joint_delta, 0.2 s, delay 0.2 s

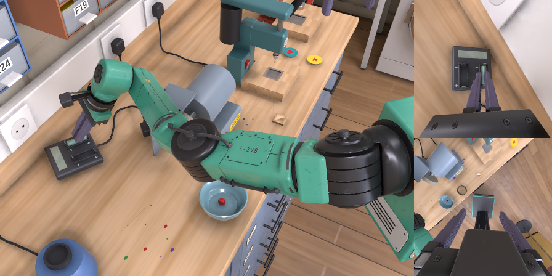R joints 146 5 -102 73 145 -102 68, 391 36 412, 0 0 -100, 0 -100 0, 80. L joints 58 48 -53 45 38 -69 -72, 549 602 59, 18 48 -86, 91 26 34, 7. Torso joints 796. Camera -245 511 866, 64 -19 -75, -29 -96 0

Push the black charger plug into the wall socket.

R501500501501500500501500 L598413530364552338609545
